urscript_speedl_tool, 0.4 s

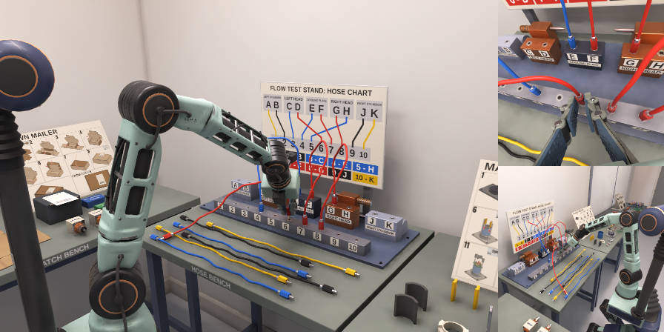R 97 487 1166, 17 75 64, 97 -1 -25, 14. Base. Camera 572, -1 29 96, 100 4 0

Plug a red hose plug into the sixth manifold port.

speedl(in_tool([-0.030, -0.001, 0.033, 0.00, 0.00, 0.00]), a=5)
rq_move(255)
set_base([0.000, 0.000, 0.000])
